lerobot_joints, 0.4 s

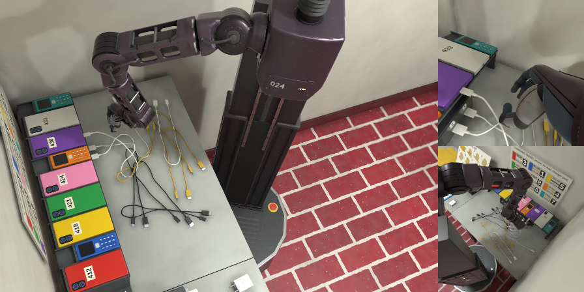R joints 29 73 -119 97 33 -61 -125, 55 -500 121, 18 -38 -91, -90 -43 0, 13, tips 14 22 90, 14 57 91, 5 37 62, -8 34 55, -18 33 50. Torso joints 928. Base. Camera 910 -199 1450, -54 4 -84, -12 98 12
{"j1.pos": 28.8, "j2.pos": 72.8, "j3.pos": -119.3, "j4.pos": 97.1, "j5.pos": 33.3, "j6.pos": -61.4, "j7.pos": -125.4, "grip.pos": 16, "thumb_x.pos": 13.8, "thumb_y.pos": 21.8, "thumb_z.pos": 90.3, "index_x.pos": 14.2, "index_y.pos": 57.0, "index_z.pos": 91.4, "middle_x.pos": 5.4, "middle_y.pos": 36.8, "middle_z.pos": 61.9, "ring_x.pos": -8.1, "ring_y.pos": 34.1, "ring_z.pos": 55.2, "little_x.pos": -18.0, "little_y.pos": 33.0, "little_z.pos": 49.9, "t1.pos": 927.7, "forward.pos": 0.0, "left.pos": 0.0, "turn_left.pos": 0.0}

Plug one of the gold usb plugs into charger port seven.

{"j1.pos": 28.3, "j2.pos": 70.8, "j3.pos": -115.9, "j4.pos": 94.4, "j5.pos": 48.4, "j6.pos": -59.0, "j7.pos": -122.5, "grip.pos": 16, "thumb_x.pos": 13.5, "thumb_y.pos": 21.4, "thumb_z.pos": 89.7, "index_x.pos": 14.1, "index_y.pos": 57.3, "index_z.pos": 91.2, "middle_x.pos": 5.4, "middle_y.pos": 36.1, "middle_z.pos": 61.3, "ring_x.pos": -8.1, "ring_y.pos": 34.2, "ring_z.pos": 55.2, "little_x.pos": -17.4, "little_y.pos": 33.0, "little_z.pos": 49.4, "t1.pos": 927.7, "forward.pos": -0.1, "left.pos": 0.0, "turn_left.pos": 0.0}
